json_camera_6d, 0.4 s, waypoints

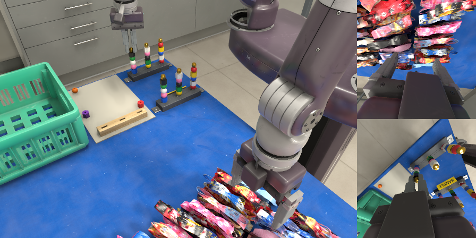R -153 -231 906, 0 73 68, 99 -8 9, 13. L 146 146 517, 0 73 68, -56 -56 61, 94. Base. Camera 566, 0 -73 -68
{"right": {"position": [-0.153, -0.231, 0.906], "rotation": [-0.120, -0.675, 0.728, 0.993, -0.082, 0.088], "gripper": 0.013}, "left": {"position": [0.146, 0.146, 0.517], "rotation": [-0.831, 0.380, -0.407, -0.557, -0.565, 0.609], "gripper": 0.094}, "base": [0.000, 0.000, 0.000]}

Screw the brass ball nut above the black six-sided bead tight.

{"right": {"position": [-0.154, -0.231, 0.906], "rotation": [0.432, -0.612, 0.662, 0.902, 0.291, -0.319], "gripper": 0.010}, "left": {"position": [0.146, 0.146, 0.517], "rotation": [-0.831, 0.379, -0.408, -0.557, -0.565, 0.609], "gripper": 0.094}, "base": [0.000, 0.000, 0.000]}
